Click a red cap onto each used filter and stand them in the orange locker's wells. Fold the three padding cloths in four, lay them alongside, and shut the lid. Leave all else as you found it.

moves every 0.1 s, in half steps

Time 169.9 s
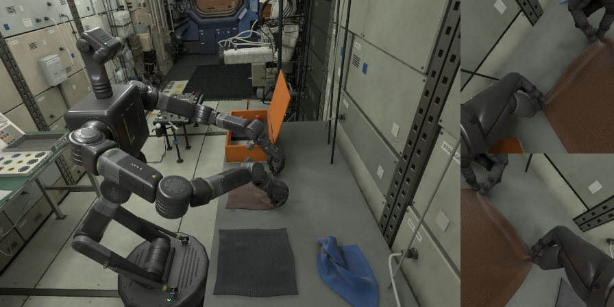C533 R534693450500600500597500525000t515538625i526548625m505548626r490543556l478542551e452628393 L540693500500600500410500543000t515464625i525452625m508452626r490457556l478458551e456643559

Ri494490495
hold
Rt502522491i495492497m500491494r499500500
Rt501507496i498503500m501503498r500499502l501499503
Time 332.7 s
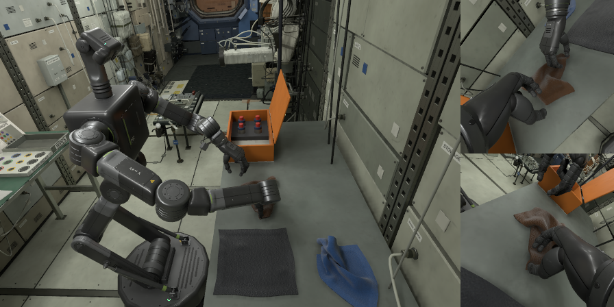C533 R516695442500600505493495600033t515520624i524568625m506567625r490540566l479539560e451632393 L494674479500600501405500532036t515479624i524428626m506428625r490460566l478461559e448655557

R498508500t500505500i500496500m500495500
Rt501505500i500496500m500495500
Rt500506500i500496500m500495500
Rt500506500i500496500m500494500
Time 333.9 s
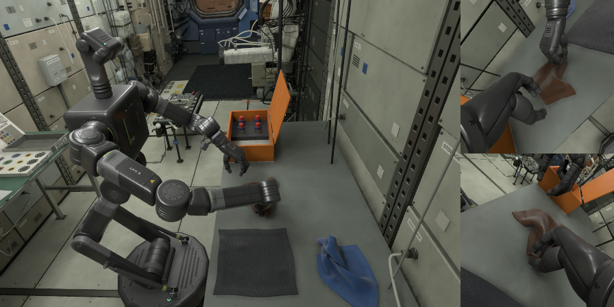C533 R517694443500600505492495600005t514532626i524552626m507551627r490540566l479539560e451632393 L494674479500600501405500532036t515479624i524428626m506428625r490460566l478461559e448655557

R496510500t501504499m500497498
Rt501511497i499497499m499494497l500500499
Rt502516496i498496498m499493496r500500497l500500498
Rt502518495m499492496l501500497
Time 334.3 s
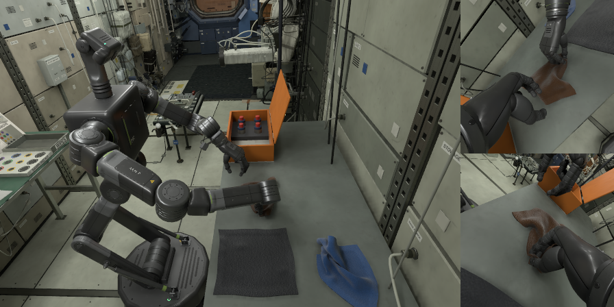C533 R516695443500600505492495600002t514533625i524550625m506550626r490540564l479539558e451632393 L494674479500600501405500532036t515479624i524428626m506428625r490460566l478461559e448655557

Rt502519495i498494498m499491496r500500497
Rt503526491i497491496m498488493r500500497l501500497
R498508500t504528489i496489495m498486492
R498508500r500500497l500500498
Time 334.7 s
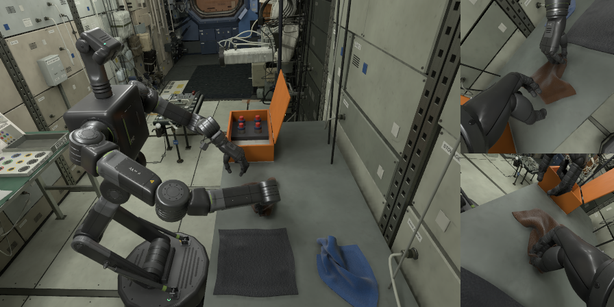C533 R516695443500600505493495600000t513535625i523550625m505550626r490540561l479539555e451633393 L494674479500600501405500532036t515479624i524428626m506428625r490460566l478461559e448655557

R498506500r500501497l500500498
Rl500500498
Rr500501497l500501498
hold
Rr500501498l500501499
Rl500501499
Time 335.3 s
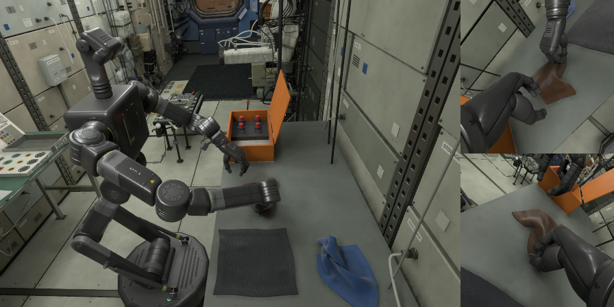C533 R517695442500600505493495600000t514535625i523550625m507550626r490542556l478541552e451632393 L494674479500600501405500532036t515479624i524428626m506428625r490460566l478461559e448655557

Rr500501499
Rr499501499l500501499
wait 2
R498498500r500501500
R496494500
R498488496
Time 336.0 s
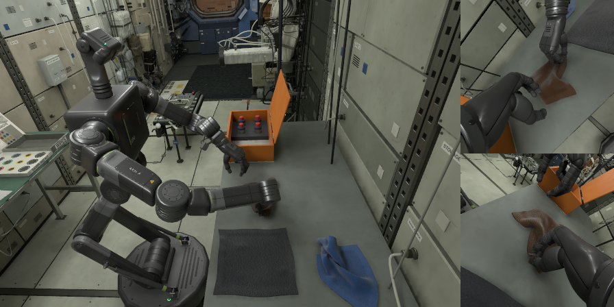C533 R516694442500600505493495600000t514535625i523550625m508550626r490543556l478542551e451632393 L495674479500600501405500532036t515479624i524428626m506428625r490460566l478461559e448655557

R500480492
R501474486498506500500
R503474480496514500500
R503476476496518500500
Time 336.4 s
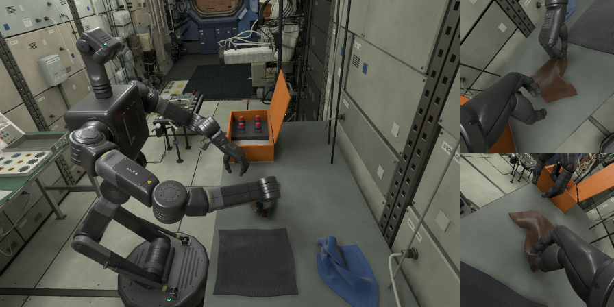C533 R517689439500600504498496600000t514535625i523550625m508550626r490543556l478542551e450630389 L494674479500600500405500532036t515479624i524428626m506428625r490460566l478461559e448655557

R503478476496516500500
R503478474496516500500
R503478474496514500500
R503480476496514500500
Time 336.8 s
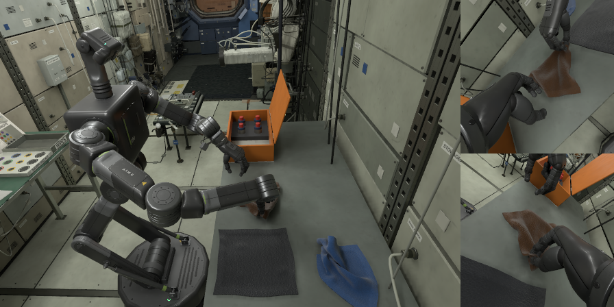C533 R518685434500600501509499600000t513535625i523550625m508550626r490543556l478542551e447628384 L494674479500600501405500532036t515479624i524428626m506428625r490460566l478461559e448655557

R503482480498512500500
R503486484498510500500
R502490488498506500500
R500494494498504500500
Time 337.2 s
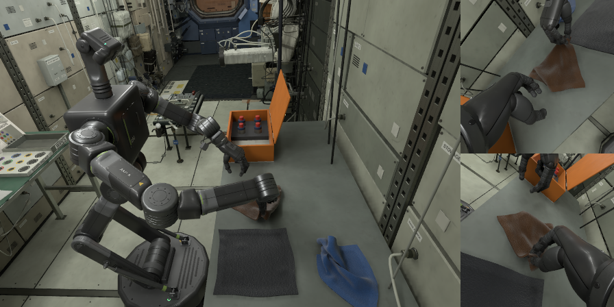C533 R519682430500600500515500599000t513535625i523550625m508550626r490543556l478542551e446626382 L494674479500600501405500532036t515479624i524428626m506428625r490460566l478461559e448655557

hold
hold
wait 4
L500504492500496500500t500505500i500494500m500494500
L499508482500492498500
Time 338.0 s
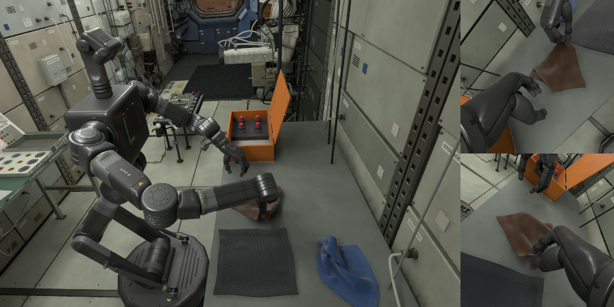C533 R519682430500600500515501599000t513535625i523550625m508550626r490543556l478542551e446626382 L495674478500600501405500531041t515481624i524425626m506425625r490460566l478461559e448656557

L501512468500486498500
L502514460500482498500
L504516450498476498500
L504518446498474496500
